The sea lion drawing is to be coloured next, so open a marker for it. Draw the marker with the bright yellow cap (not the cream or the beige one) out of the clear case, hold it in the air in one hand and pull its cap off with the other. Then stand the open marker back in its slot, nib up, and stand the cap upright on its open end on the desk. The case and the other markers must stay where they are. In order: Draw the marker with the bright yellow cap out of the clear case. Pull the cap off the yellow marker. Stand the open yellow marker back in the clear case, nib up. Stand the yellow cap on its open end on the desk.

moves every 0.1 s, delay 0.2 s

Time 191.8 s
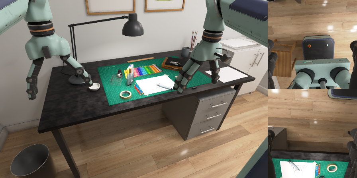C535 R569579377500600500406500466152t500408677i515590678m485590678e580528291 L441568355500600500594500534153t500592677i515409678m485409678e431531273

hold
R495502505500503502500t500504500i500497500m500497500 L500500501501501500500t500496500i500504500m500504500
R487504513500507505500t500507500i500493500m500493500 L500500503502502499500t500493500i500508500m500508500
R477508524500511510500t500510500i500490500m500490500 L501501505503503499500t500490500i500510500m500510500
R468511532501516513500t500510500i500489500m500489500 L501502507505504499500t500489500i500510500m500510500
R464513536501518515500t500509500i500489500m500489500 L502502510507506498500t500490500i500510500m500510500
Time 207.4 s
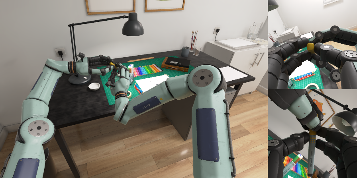C535 R479591432482468593573433491008t500484676i515515678m485515678e562561349 L471585430596507526524524406006t500514676i515484677m485487678e422599327

R507509503 L495495499e495497499
R507509504 L494494498e490494497
R509510505 L494494498e488494496
R507508503 L496496498t500480490i500516493m500514494e491495497
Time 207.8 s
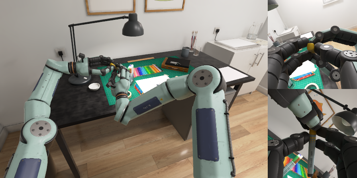C535 R480592433482468593573433491008t500484676i515515678m485515678e562561350 L471585431596507526524524406005t500513676i515485678m485488677e424600328

R504504501m500482492 L499499499t500486493i500512495m500511496
R504504501 L499499499t500487494i500511495m500510496
R505505502 L499499499
R505505502 L499498499m500510496e504501502
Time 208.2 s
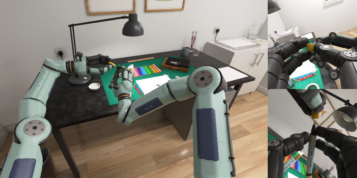C535 R483595434482469593573432492007t500485676i515514677m485515678e563562350 L469583430596506527524524406004t500513676i515484678m485488677e420598326

R506506502 L499498499e509504504
R506506502 L499498499e504501502
R506505502 L498498498e496497500
R503503502 Le494496499
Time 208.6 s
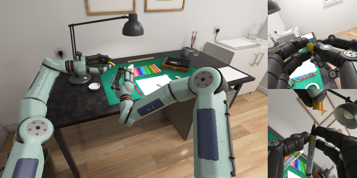C535 R485597435482469593573432492007t500485676i515514677m485515678e564563351 L469582430596507526524524406004t500513676i515484678m485488677e421598327

hold
R500500500
hold
hold
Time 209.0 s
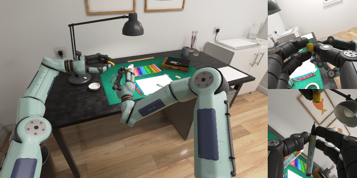C535 R486598436482469593573432492007t500485676i515514677m485515678e565564351 L469582429596507526524524406004t500513676i515484678m485488677e420597326

hold
hold
R502503502500501503500t500517493i500486494m500484494 L489501497499500502500t500489495i500510496m500508497e506508503
R504506505499503506500t500513495i500489496m500488495 L477505494498499504500t500492497i500508497m500506498e494500500
R503507515498505509500t500510496i500492496m500490496 L472515493496499509500t500494497i500507497m500505498e482492493
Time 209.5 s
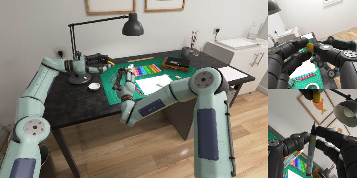C535 R486598436482469593574433492007t500485676i515514677m485515678e565564351 L468582429596507526524524406004t500513676i515484678m485488677e419596326

R500503523498506512500t500508497i500493497m500491497 L471526491495499513500t500496498i500505498m500503499e473483487
R498502530497507516500t500507498i500495498m500493497 L471535491493498517500e472480485
R499503535496508518500t500506498 L469540489492498519500e478481484
R499502538496508519500t500505498i500496499m500494498 L469541489492498520500m500502499e487485489
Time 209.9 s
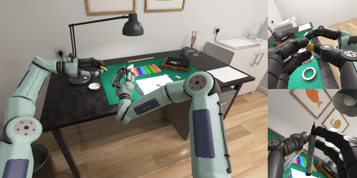C535 R488601443494470595582444488008t500484676i515514677m485515678e563570356 L457590426594522527523521405006t500514676i515484677m485488677e414594323

R500503540496509519500i500497499 L468542489491497520500t500495498e490486491
R499503540495509519500t500505498 L469542489491497520500i500504498e493488493
R498502539495508520500 L469542489491498521500t500496499m500502500
R499502537496508518500t500504498i500497499m500495498 L470543490492498521500
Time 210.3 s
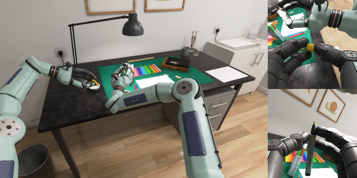C535 R488602460514477596592468479009t500483677i515514678m485515678e555581362 L443609422582550527522515404006t500514676i515484677m485487677e406587318

R501504535497507515500 L471543490492498520500
R502505530498505512500 L475541491493498517500i500503499
R502505524500503508500 L482538494494499512500
R503507520501501504500i500498499 L489536496497499508500
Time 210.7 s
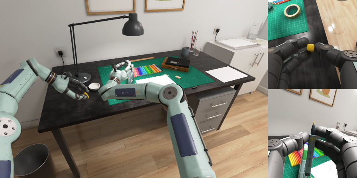C535 R488604475530488595595490469009t500483676i515514678m485515678e543590366 L429628417564574522521510403006t500514677i515484677m485487678e405583316

R504509519501500502500 L495535498t500497498i500502499m500501499
R505508516502500500500 L499529499499500502500t500497499i500502500
R504507512 L500524500t500498499
R503505507 L500516500m500501500
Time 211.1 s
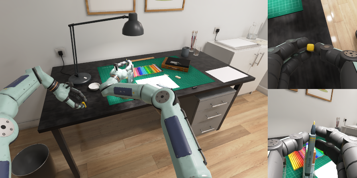C535 R490607484533489594594496467009t500483676i515514678m485515678e537596367 L425643416556580519522508403006t500514676i515484677m485487678e403583315

hold
R500500500 Lt500497499
hold
hold
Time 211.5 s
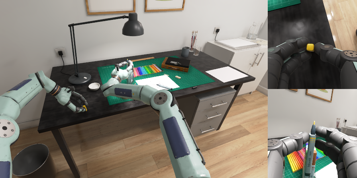C535 R490609487532488594594496467009t500483676i515514678m485515678e536598367 L425649415556581518521507403007t500514676i515484678m485487678e403585316

R502501504500497500500
R504502508499495499500
R505505507
R501507504499500500500
R499509502499502500500
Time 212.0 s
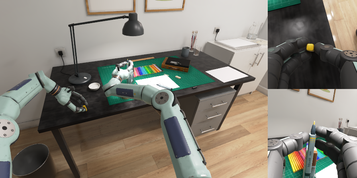C535 R491610489529488595595495470009t500483676i515514678m485515678e538598367 L425649415556581518521507403007t500514676i515484678m485487678e403585316

R499510500500504500500 L500500500
R499513499500504500500
R499517500500503500500
R501517500500503500500
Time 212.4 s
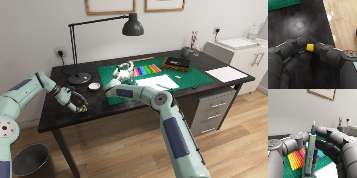C535 R491613490531489594595494468009t500483676i515515678m485515678e535601368 L425648415556581518521507403007t500514676i515484678m485487678e402585316

R500520500500503500500
R499527501499502501500
R498534502497502502500t500505499i500497499m500496499
R498541503493501503500
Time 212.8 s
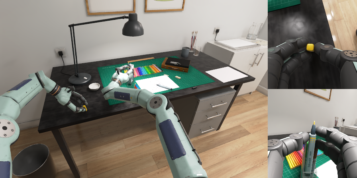C535 R492617490536486592593494463009t500483676i515515678m485515678e531605369 L425648416556581519521508403007t500514676i515484678m485487678e403585316

R496547505490500504500
R497549505
R495550505
hold
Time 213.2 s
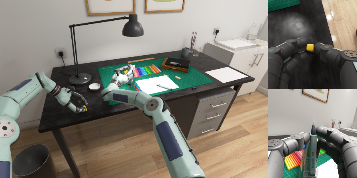C535 R492618491538484591591492460013t500485676i515515678m485525682e528609370 L425648416556581519521508403007t500514676i515484678m485487678e403586317

R489541504
R487536503m500467492
R498496499t500503499 L498498499
R501497498t500504498m500495498 L503496500
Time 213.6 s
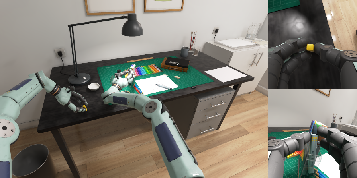C535 R490631490537491592592489462010t500485676i515516678m485520679e527613368 L425649415556581518521507403007t500514676i515484678m485487678e402585315

R503500501499500503500t500503498i500497499m500497499
R504500500 L502501501
Rt500503499
R501500501t500504499
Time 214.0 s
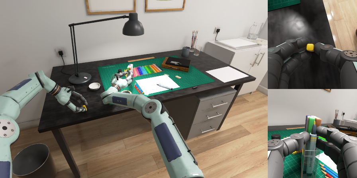C535 R490631490538493592592494462009t500484676i515515678m485517678e528612368 L425648415556581518521507403007t500514676i515484678m485487678e403585316

L500500500
R499500500 L499500499
hold
L500500500
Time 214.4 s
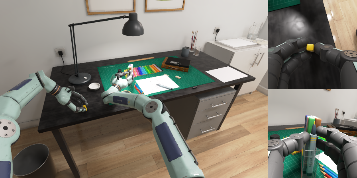C535 R491631490538493592592495462010t500484676i515515678m485517678e528612368 L425648416556581518521507403007t500514676i515484678m485487678e403586316

R500500500500500499500t500502500i500499500m500499500 L501501500500499500500
Rt500500499i500499500m500499500 L501502500499497501500
Rt500499500i500501500m500501500 L500503499499496502500
L500503499498495503500
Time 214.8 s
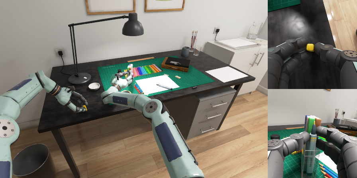C535 R491631490537493593592494462010t500484676i515515678m485517679e528612368 L425649416556581519522507403007t500514676i515484678m485487678e403585315

Rt500499500i500502500m500502500 L500503499498495503500
Rt500498500 L501504500498496503500
Rt500494500i500505500m500505500 L501503500499496502500
Rt500494500i500505500m500504499 L501502500499497502500
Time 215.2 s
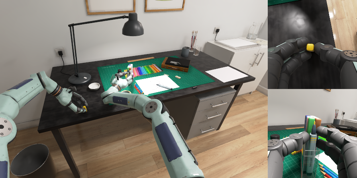C535 R491631490537493592592494462012t500483676i515517678m485518679e528612368 L425650415552583520528506404007t500514676i515484678m485487678e403582314

L500501499499498501500
L500502500499498501500
L500501500
hold
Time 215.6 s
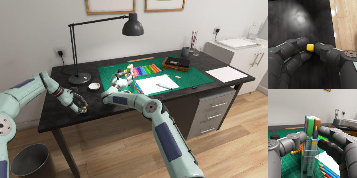C535 R491631490537493592592494462022t500477676i515521678m485522678e528612368 L425651415548585521532505405007t500514676i515484678m485487678e404580314

hold
hold
R501500499497496498500
R503500498494492496500
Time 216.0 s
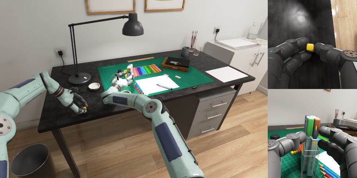C535 R491631490537493592592494462023t500476676i515522678m485523678e528612368 L425651415548585521533505406007t500514676i515483678m485487678e404579313

R505499497493490495500
R504500497493490496500t500501500i500498500m500499500
R503500498495492497500t500504500i500495500m500495500
R502500499497496498500e513494500
